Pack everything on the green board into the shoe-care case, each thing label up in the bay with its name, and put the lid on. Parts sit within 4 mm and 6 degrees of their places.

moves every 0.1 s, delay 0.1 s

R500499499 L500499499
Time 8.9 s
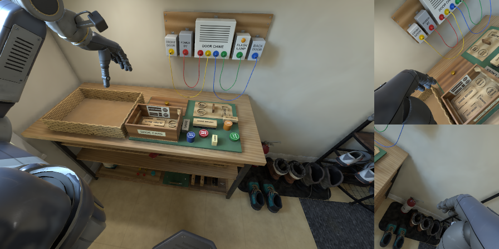C546 R632573313500600500531500595096t515488623i521606624m504606625r487607622l472604602e626573230 L440558364500600500469500405096t515512623i521394624m504394625r487393622l472396602e388556297 E518546

B501503502
B505512507
B510525515
B514537522
L492504504 B517546527
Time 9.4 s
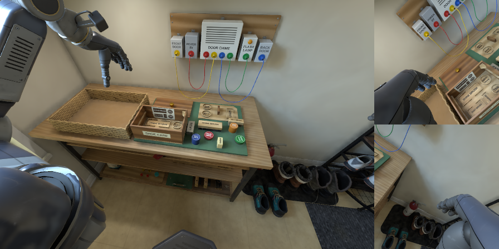C546 R632573313499600500531500595096t515488623i521606624m504606625r487607622l472604602e625573229 L440558365499600500469500405096t515512623i521394624m504394625r487393622l472396602e388555298 E518546

B519552531
R498499498 B520556534
B521558534
B521557533
B519552532
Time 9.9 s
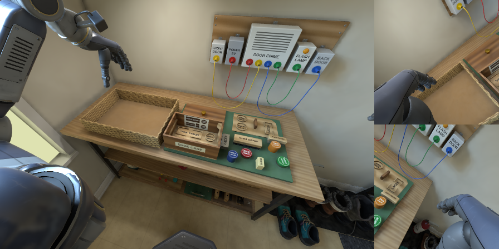C546 R632573313500600500531500595096t515488623i521606624m504606625r487607622l472604602e628573226 L440558364500600500469500405096t515512623i521394624m504394625r487393622l472396602e392556296 E518546

B516546528
B513537522
B510526516
B506514509
hold
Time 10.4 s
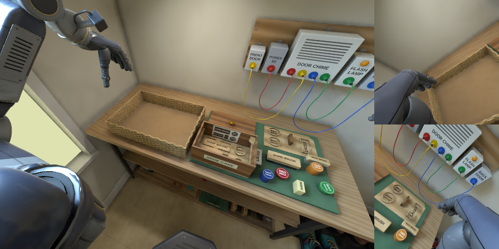C546 R633572312501600499531500595096t515488623i521606624m504606625r487607622l472604602e628573227 L441559363501600500469500405096t515512623i521394624m504394625r487393622l472396602e391555296 E518546

hold
hold
hold
hold
hold
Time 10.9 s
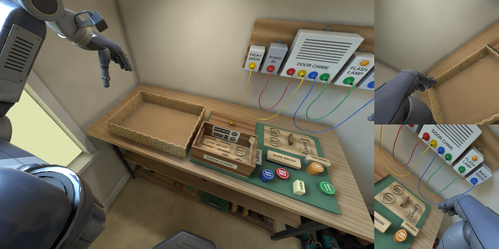C546 R632573313500600500531500595096t515488623i521606624m504606625r487607622l472604602e625573230 L440558364500600500469500405096t515512623i521394624m504394625r487393622l472396602e388555297 E518546

hold
hold
hold
hold
E493500
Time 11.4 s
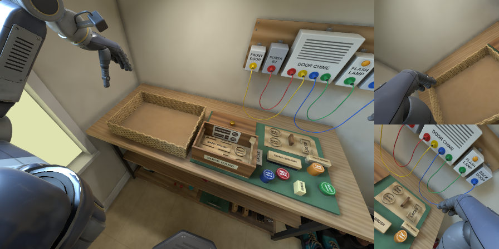C546 R632573313500600500531500595096t515488623i521606624m504606625r487607622l472604602e626573230 L440558364500600500469500405096t515512623i521394624m504394625r487393622l472396602e388556297 E518546

E471500
E439500
E409500
E394500
E398500
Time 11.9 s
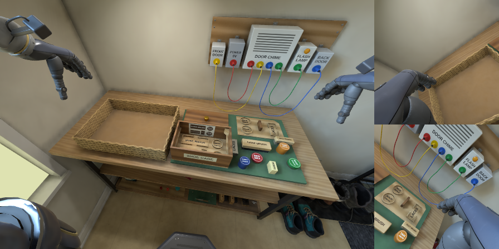C546 R605573346500600500504500600096t515488623i521606624m504606625r487607622l472604602e621573264 L406558343500600500496500400096t515512623i521394624m504394625r487393622l472396602e374556265 E502546

E421500
hold
hold
hold
hold
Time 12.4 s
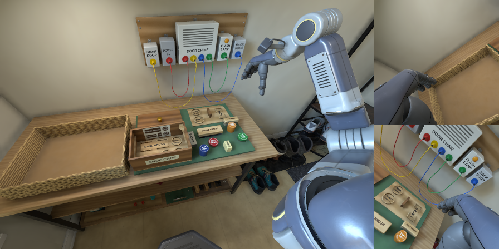C546 R561573374500600500471500596096t515488623i521606624m504606625r487607622l472604602e603573303 L374558307500600500529500404096t515512623i521394624m504394625r487393622l472396602e370556222 E483546

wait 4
Ri498500500m500487500r500495501
Ri496500500m500461491r500472499l501485506
Ri495500500m501443468r501440477l505454502
Rm502453453r502441452l507437478
Ri498500500m502476459r505465447l506452454
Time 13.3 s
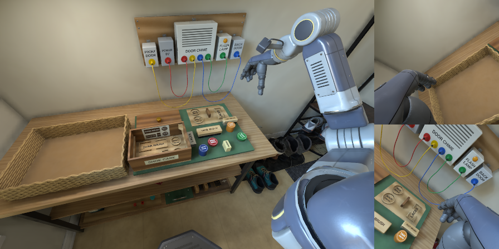C546 R561573375500600500471500596084t515488623i517606624m504567615r485575619l473586609e603573303 L374558307500600500529500404096t515512623i521394624m504394625r487393622l472396602e370556221 E483546

Rr502492467l504480457
hold
Rr500501497l501500496
R499503498t500506501i500494501r500500498l501501497
R497511494499500501500t500512501i500489501r500500499
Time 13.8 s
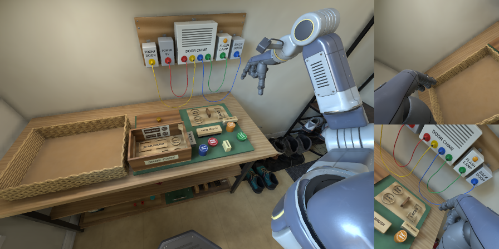C546 R561573375500600500471500596072t515488623i516605624m506543575r490540567l478538562e603573303 L374558307500600500529500404096t515512623i521394624m504394625r487393622l472396602e370556221 E483546

R495522490498499502500t500513501i500487501l500501498
R493533486495499504500t500513500i500487500
R492540483493498507500t500512500i500488500
R491543482492498508500i500491500m500500499r500500499l500500499e498532485
R491543482491498508500t500503500i500498500m500501500r500499500l501500500e497530484
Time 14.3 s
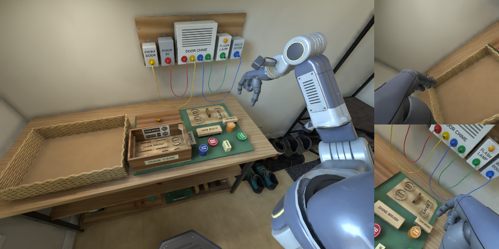C546 R557587369494600493469505595045t515506624i516587625m506543574r490540566l479539560e603585299 L374558307500600500529500404096t515512623i521394624m504394625r487393622l472396602e370556222 E483546

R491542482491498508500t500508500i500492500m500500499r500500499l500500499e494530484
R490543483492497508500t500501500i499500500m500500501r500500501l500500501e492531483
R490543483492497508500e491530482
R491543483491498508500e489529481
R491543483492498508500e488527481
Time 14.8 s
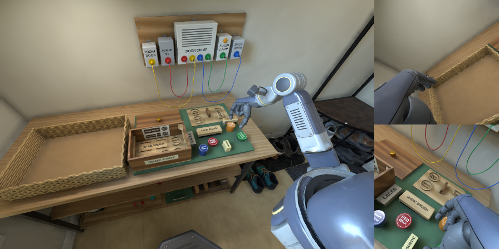C546 R551611359479595476463515592036t515512624i515581625m506543575r490540566l479539560e599602289 L374558307500600500529500404096t515512623i521394624m504394625r487393622l472396602e370555222 E483546

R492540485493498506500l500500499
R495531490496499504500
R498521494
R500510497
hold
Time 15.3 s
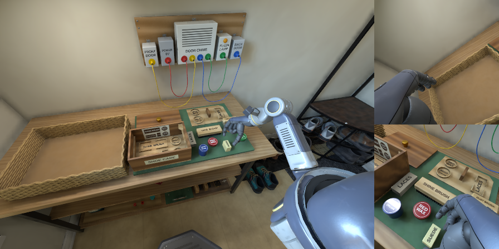C546 R547630352471589466459520589037t515511624i515583625m506543575r490540567l478539559e593613280 L374558307500600500529500404096t515512623i521394624m504394625r487393622l472396602e370555222 E483546

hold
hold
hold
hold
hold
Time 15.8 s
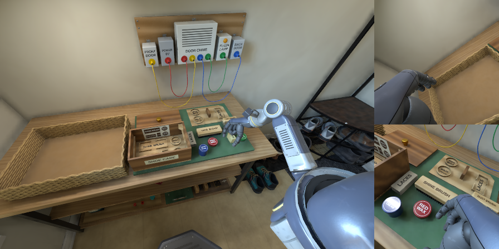C546 R547631352471590466459520589038t515511624i515583625m506543575r490540567l478539559e593614280 L374558307500600500529500404096t515512623i521394624m504394625r487393622l472396602e370555222 E483546

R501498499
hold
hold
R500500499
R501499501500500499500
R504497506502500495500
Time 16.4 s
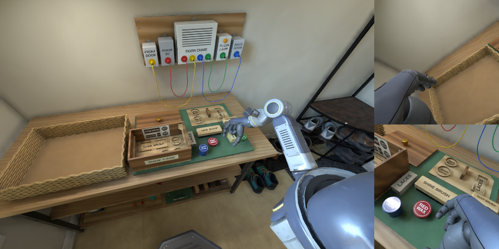C546 R547631352471590466459520589038t515511624i515583625m506543575r490540567l478539559e593614280 L374558307500600500529500404096t515512623i521394624m504394625r487393622l472396602e370555222 E483546

R506496510504501490500
R506496511505502487500
R506496511505502485500
R505496511505501484500
R505497511506501484500e505485513
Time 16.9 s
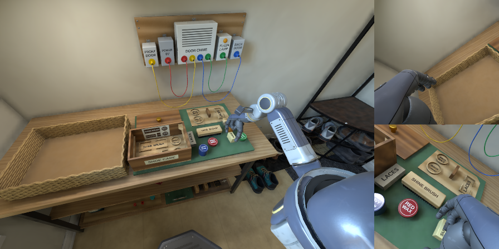C546 R551629358491596474466522591038t515511624i515583625m506543575r490540567l478539559e595609285 L374558307500600500529500404096t515512623i521394624m504394625r487393622l472396602e370555222 E483546

R505498511506502485500
R506500510505502486500
R504505509504501488500
R503507506504501491500
R502504502502500495500
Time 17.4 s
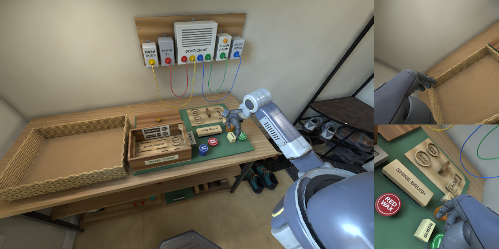C546 R554630365516597482474522594038t515511624i515583625m506543575r490540567l478539559e597603291 L374559307500600500529500404096t515512623i521394624m504394625r487393622l472396602e370556222 E483546

hold
hold
R501507500500503500500
R502514500500506500500
R501518500
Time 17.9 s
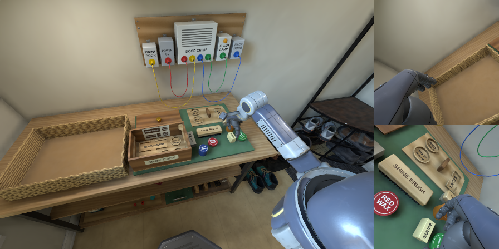C546 R555633365519597483478521595038t515511624i515583625m506543575r490540567l478539559e596604291 L374559307500600500529500404096t515512623i521394624m504394625r487393622l472396602e370556222 E483546

R500519499t500504500i501495500
R501516499t500512500i500488500
R501511499501501500500
R500506499t500504500i500497500m500500499r500500499e501501498
R500503499t500507499i501494499m500500497r500500497l501500498
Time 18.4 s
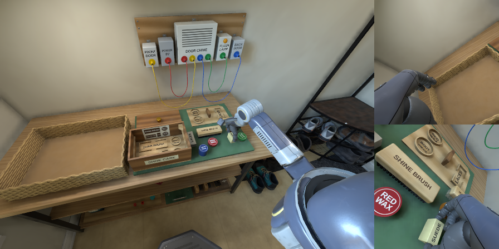C546 R555641365518597483481521596027t515518625i515575625m506543575r490540566l478539559e594608288 L374558307500600500529500404096t515512623i521394624m504394625r487393622l472396602e370556222 E483546

Rt501510498i501490498
Rm500500497r500500497l501501497
Rt501512498i501489498m500500497r500500497
Rm500500497r500500497l501500498
R501498499m500500497r500500497l500500498
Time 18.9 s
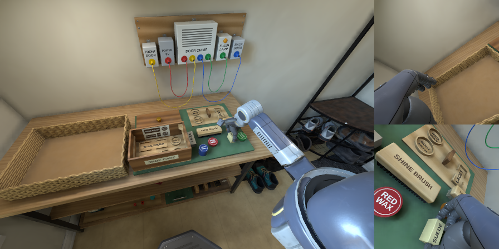C546 R555641365518597483481521596026t515518624i515574625m506543570r490540562l479540556e595608288 L374558307500600500529500404096t515512623i521394624m504394625r487393622l472396602e370555222 E483546

R500489499m500500497r500500497l500500498
R498476498
R489464496m500500497r500501497l500501498
R478458493
R466463489500501500500m500500497l500501498e493482528
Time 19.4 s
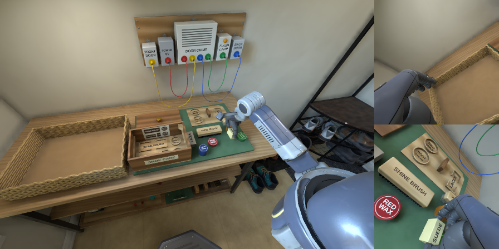C546 R551630364518597483481521596025t515518624i515574625m506544566r490540558l479540553e595605292 L374558307500600500529500404096t515512623i521394624m504394625r487393622l472396602e370555222 E483546

R456473486m500501498r499501499e486485530
R451482485e479490530
R449488485500501500500e474492530
R449490484m500501499r500501499l500501499
R449490484e470486530
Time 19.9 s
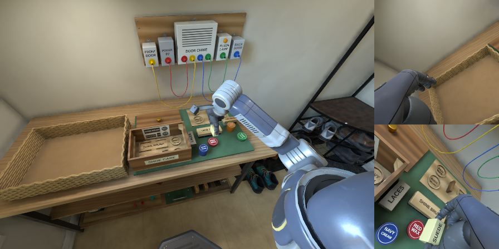C546 R526618357518597483482520596026t515518624i515574625m506544563r490541557l478541552e587598307 L374558307500600500529500404096t515512623i521394624m504394625r487393622l472396602e370555222 E483546

R449490484500501500500e472471532
R449491484e472462532
R449491484e468459529
R449491484e463458525
R449494484500501501500e458467519
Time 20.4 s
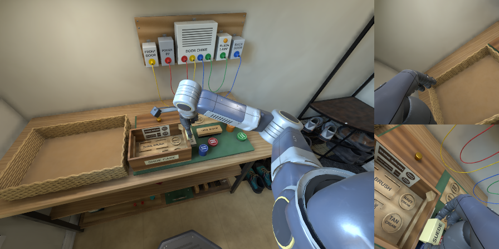C546 R497613348518597483483520597026t515518624i515574625m506545563r490542556l478542551e570582324 L374558307500600500529500404096t515512623i521394624m504394625r487393622l472396602e370556221 E483546

R450501484e452485512
R457516486500501500500e458501506
R466531489
R481539494
R495540498
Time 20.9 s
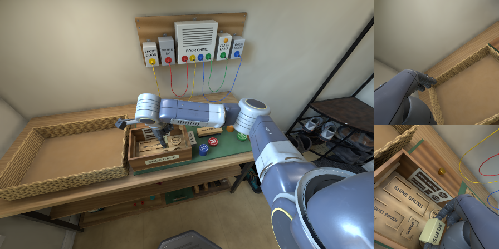C546 R474621341519597482485521597026t515519624i515574625m506545563r490542556l478542551e548575330 L374558307500600500529500404096t515512623i521394624m504394625r487393622l472396602e370555222 E483546

R502533499e503517495
R502524499e503509497
R501512500
hold
hold
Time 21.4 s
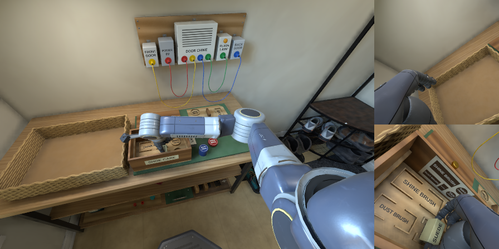C546 R473635341518597482485520597026t515519624i515574625m506545563r490542556l478542551e547583328 L374559306500600500529500404096t515512623i521394624m504394625r487393622l472396602e370556221 E483546

R502499499
hold
R501502499501500500500
R500504498502500500500
R500506498
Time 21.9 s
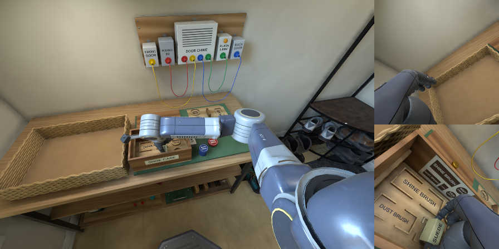C546 R473636341518597483485519597026t515519624i515574625m506545563r490542556l478542551e547583328 L374559306500600500529500404096t515512623i521394624m504394625r487393622l472396602e370556221 E483546

R501507499
R502508499
R502507500
R501504500
hold
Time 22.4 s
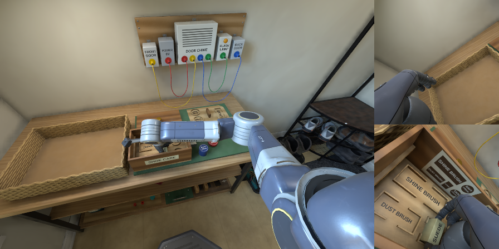C546 R473640341518597484485519597026t515519624i515574625m506545563r490542556l478542551e547585327 L374559307500600500529500404096t515512623i521394624m504394625r487393622l472396602e370556221 E483546

hold
Rt501506499i501495499
R501499499t501500500i500499500
R501498499t500498500i500501500
R501496500t500497500i500502500
R501489500
R501480500i500501500
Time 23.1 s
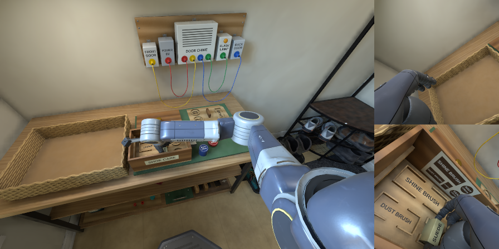C546 R473639341518597484485519597029t515516624i515576625m506545563r490542556l478542551e547585327 L374559307500600500529500404096t515512623i521394624m504394625r487393622l472396602e370556221 E483546

R501468501e498484505
R503457503t500497500i500504500m500499503r500499502l500499502e500478506
R511454508500496500500t500496500i500505500m500498507r500499504l500499503e509478505
R522458512500492500500m500498507l501498506e523480503
R535473517500488501500m500499507r500499506l500499503e540488498
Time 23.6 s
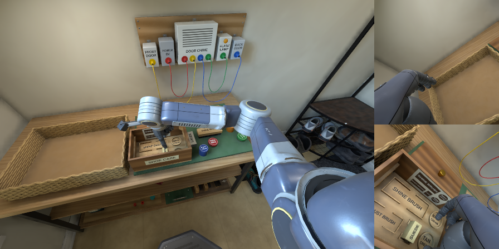C546 R476619344519597485481518596034t515513624i515580625m506543567r490541559l478541553e549576330 L374559307500600500529500404096t515512623i521394624m504394625r487393622l472396602e370556221 E483546

R545488520500484501500m500500505e552498491
R549500521500482500500r500499505l500500502e556504485
R549506521500482500500m500501502r500500502e553507480
R548509521500482500500r500500502e549510476
R548509522500482501500l500500502e544510473
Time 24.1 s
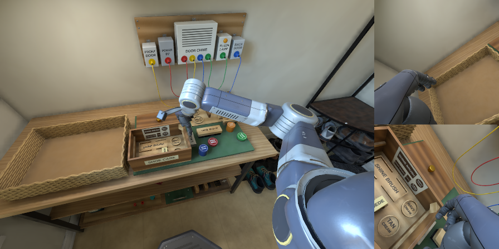C546 R500615356522597491452518586036t515511624i515581625m506543574r490540565l478540557e575575324 L374558306500600500529500404096t515512623i521394624m504394625r487393622l472396602e370556221 E483546

R549509521500482501500e538510472
R550509521500481500500e533509472
R549509521500481500500l501499501e526508475
R548509521501482500500e520507478
R548509521501482500500e515506482
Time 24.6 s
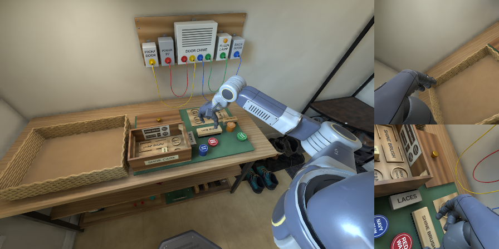C546 R527621368522597499426518564036t515511624i515581625m506544574r490540566l478539559e596580309 L374558307500600500529500404096t515512623i521394624m504394625r487393622l472396602e370555221 E483546

R549510521500482500500
R549511521500483500500
R546512520501485500500
R536514515501490500500
R524514510500495500500e499500501
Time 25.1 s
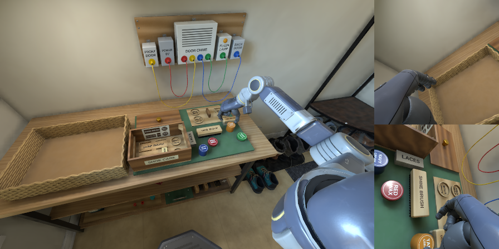C546 R553627380521598506410517540036t515511624i515581625m506544574r490540566l479539560e601584302 L374558307500600500529500404096t515512623i521394624m504394625r487393622l472396602e370555221 E483546

R512508505e499498502
hold
hold
hold
hold
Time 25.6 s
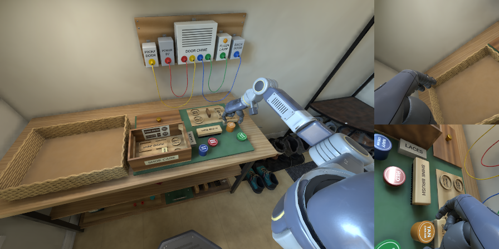C546 R557631382521598506409517537036t515511624i515581625m506544574r490540566l479539560e600584302 L374558307500600500529500404096t515512623i521394624m504394625r487393622l472396602e370556221 E483546

hold
R501506499
R501513499
R500516499
R500516499t500504500i500496500
R500513499t500512500i500489500
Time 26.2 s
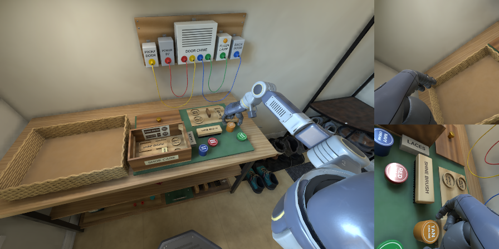C546 R557635382521598506409517537036t515511624i515581625m506544574r490540566l479539560e600587301 L374558307500600500529500404096t515512623i521394624m504394625r487393622l472396602e370556221 E483546

R500510499t500505500i500495500
R500506499
Rt500501500i501498500
Rt500506499i501492499m500500498r500500498l500500498
Rt501511498i502488498m500500497r500500497
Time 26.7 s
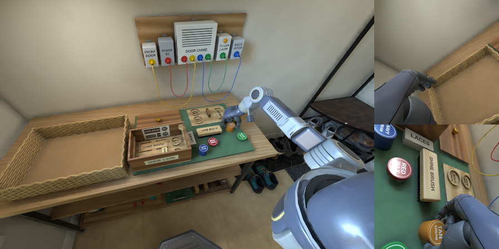C546 R557640382521598506409517537028t515517624i515575625m506544574r490540566l479539560e599589301 L374558307500600500529500404096t515512623i521394624m504394625r487393622l472396602e370556221 E483546

Rt501512498i501488498m500500497l501500497
Rt501513498i501488498m500500497r500500497
R500498499m500500497r500500497l501501497
R500489499m500500497
R499478498i501488498m500500497r500500497l500500498
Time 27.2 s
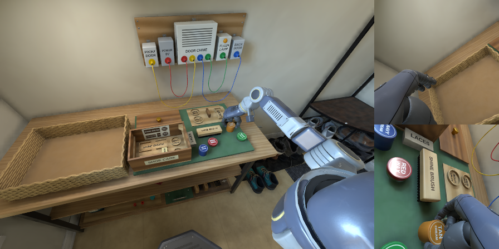C546 R557640382521598506409517537025t515519624i515573625m506544570r490540562l479539556e599589301 L374558307500600500529500404096t515512623i521394624m504394625r487393622l472396602e370556221 E483546

R492467494m500500497l500500498e505484503
R482461489m500500497r500501497l500500498e505481504
R470468482e502487504
R459479476m500500497l500501498e499494504
R454485473m500501498r499501498e497495506
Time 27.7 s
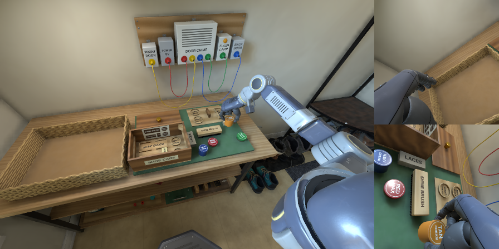C546 R549624378521598506409517537024t515519624i515573625m506544565r490540558l479540553e601582302 L374558307500600500529500404096t515512623i521394624m504394625r487393622l472396602e370556221 E483546

R454486473500501500500
R454487474
R454487474r500502499l500501499
R454487473500500501500e485491518
R454487473e482489520
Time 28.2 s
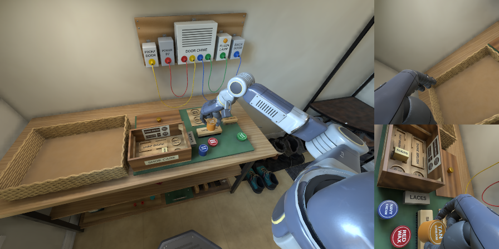C546 R524617364521598506409517538025t515519624i515573625m506545563r490542556l478541551e597580307 L374558307500600500529500404096t515512623i521394624m504394625r487393622l472396602e370556221 E483546

R454487474e478490522
R454487474e474489523
R454489473e470490523
R457495474e468493521
R468515481e475504513
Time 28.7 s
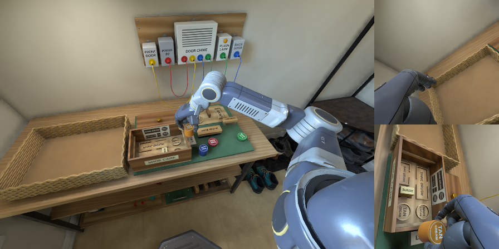C546 R498610349521598507409517538025t515519624i515573625m506545563r490543556l478542550e585574319 L374559307500600500529500404096t515512623i521394624m504394625r487393622l472396602e370556221 E483546

R481535489500501501500e487517503
R493544495e496524496
R499542498e500524493
R502534499e500517494
R501523499e501512495
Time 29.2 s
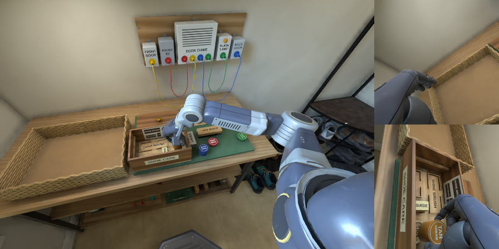C546 R487627344520598506409516539025t515519624i515573625m506545563r490543556l478542550e578582321 L374558306500600500529500404096t515512623i521394624m504394625r487393622l472396602e370555221 E483546

R501511499
R501503499
hold
hold
R501501498501499501500
R502504498
